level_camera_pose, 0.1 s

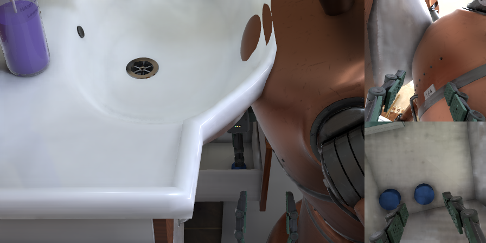R 124 1245 1152, 7 100 3, -2 -3 100, 63. L 131 878 680, 1 -82 57, 100 -4 -7, 70. Camera 1476, -2 70 72, 100 3 0
R531811538507600503498497600063 L533720420501418557600496493070

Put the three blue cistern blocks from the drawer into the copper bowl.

R531812538508600503498497600063
